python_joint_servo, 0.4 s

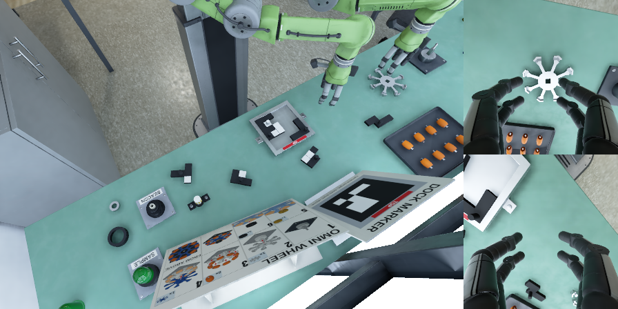R joints -53 17 29 44 145 109 63, 380 203 872, 0 -1 -100, -72 70 0, 58, tips 18 -37 147, 18 37 147, -18 37 147, -18 -37 147. L joints 39 5 20 80 48 -132 -71, 409 463 899, 0 0 -100, -16 99 0, 57, tips 18 37 147, 18 -37 147, -18 -36 147, -18 37 147. Torso joints 829. Base. Camera 741 -349 1589, -40 17 -90, 48 88 -5
right.servo_j([-0.931, 0.291, 0.505, 0.766, 2.527, 1.901, 1.091])
right.gripper.move(0.058)
right.move_thumb(0.018, -0.037, 0.147)
right.move_index(0.018, 0.037, 0.147)
right.move_middle(-0.018, 0.037, 0.147)
right.move_ring(-0.018, -0.037, 0.147)
left.servo_j([0.677, 0.082, 0.342, 1.404, 0.840, -2.303, -1.247])
left.gripper.move(0.057)
left.move_thumb(0.018, 0.037, 0.147)
left.move_index(0.018, -0.037, 0.147)
left.move_middle(-0.018, -0.036, 0.147)
left.move_ring(-0.018, 0.037, 0.147)
torso.move(0.829)
base.move(0.000, 0.000, 0.000)

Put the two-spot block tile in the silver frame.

right.servo_j([-0.913, 0.248, 0.542, 0.796, 2.512, 1.932, 1.058])
right.move_thumb(0.018, -0.036, 0.147)
right.move_middle(-0.018, 0.037, 0.146)
left.servo_j([0.648, 0.065, 0.352, 1.414, 0.846, -2.311, -1.228])
left.gripper.move(0.058)
left.move_thumb(0.018, 0.036, 0.147)
left.move_index(0.018, -0.038, 0.147)
